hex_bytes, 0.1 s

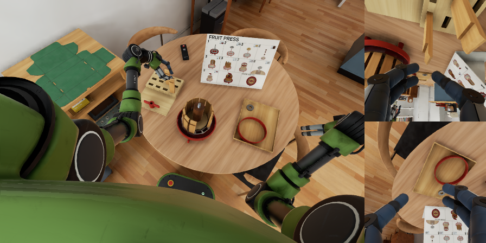R 552 619 250, -3 95 32, -100 0 -9, 55, tips 0 -36 145, 12 36 147, -12 35 147. L -71 700 622, 64 75 -17, 26 -1 97, 20, tips 0 19 146, 12 -18 147, -12 -18 146. Base. Camera 1619, 0 91 42, 100 0 0

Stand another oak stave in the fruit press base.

8008008008008008009098008008008008008008008008008077FF7FF800800800D72800800800800800800800800800800800800
